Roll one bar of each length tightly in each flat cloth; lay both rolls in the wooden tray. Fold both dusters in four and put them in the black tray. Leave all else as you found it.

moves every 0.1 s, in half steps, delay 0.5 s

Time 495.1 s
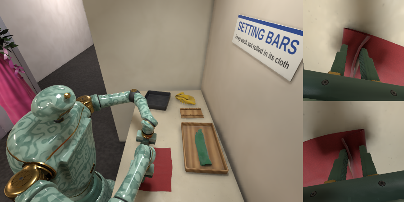C535 R473688349480598501402480508024e453633282 L478688396480598501598520492024e463634463

R508502499498500488500 L508502499499500490500
R511502501499500490500 L510502499500500487500
R513504500499500490500 L513504500500500487500
R516504499499500490500 L516504499499500490500
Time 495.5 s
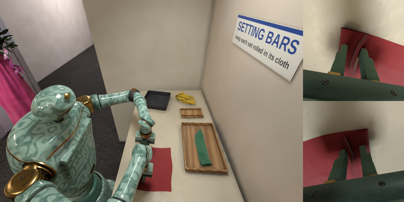C535 R474688349489599501401489508024e453633281 L479688396489599501599511492024e463634464

R522506497 L521508500
R525508498 L527510498
R528508497499500498500 L528508497
R528506497 L527504500
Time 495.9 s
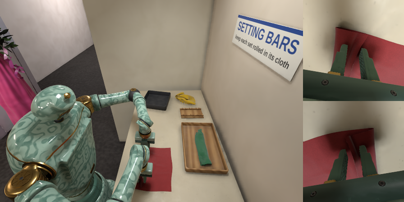C535 R476689349496600500400496508024e452633281 L481689396496600500600504491024e462634465

R528502497 L527502500
R527500498 L527502498
R515500499 L516500499
R504500501
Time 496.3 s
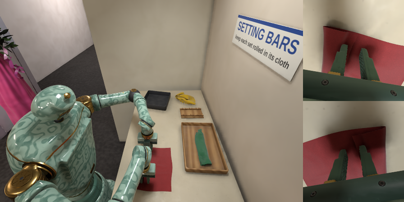C535 R481691348500600500400500508024e453635281 L486691396499600500600501492024e463634464

L498498501499500498500
hold
hold
R512496505 L514496491
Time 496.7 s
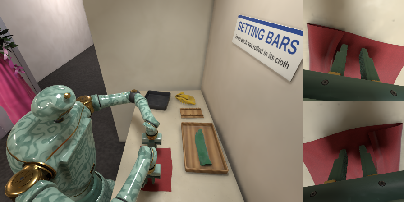C535 R487692348500600499400500508024e454636283 L492691395499600500600501492024e464634462

R526492508 L528494483
R535492512 L532492477
R535494512 L533492479
R535496510 L534494483
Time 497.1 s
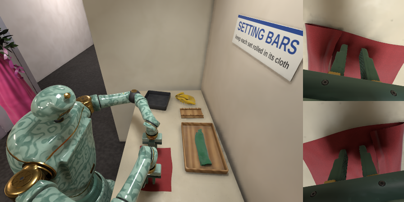C535 R487692348500600499400500508024e454636284 L492691396500600500600500492024e463634462

R536498507 L535498484
R537500505 L536502486
R537500505 L536502488
R538502507 L538500488
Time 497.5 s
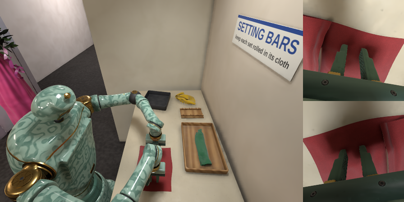C535 R493691350500600499400500508024e455635287 L498690392499600500600501492024e465634457

R539502504 L537502486
R539506502 L536506488
R534508502 L532510494
R520506502 L520506498
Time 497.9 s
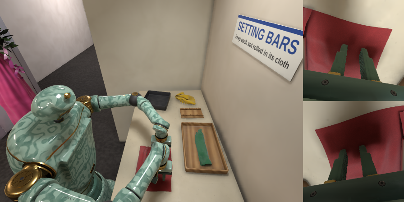C535 R502690352500600499400500508024e458636294 L507690389499600500600501492024e467633449

R506502500
hold
hold
R494502500 L496502501
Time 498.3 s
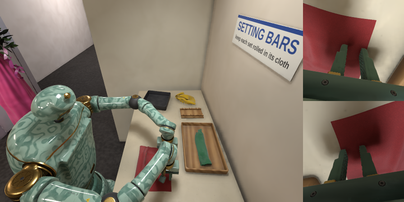C535 R509692352500600499400500508024e459637299 L513691387499600500600501492024e468633443

R490504501 L492504501
R492502501
hold
hold
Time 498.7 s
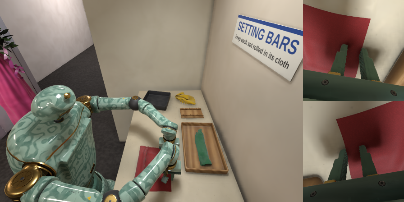C535 R511692353500600499400500508024e459638302 L515692386500600500600500492024e468633441

hold
R498500501 L498500501
R498502501 L498502501
R498504501 L500504500
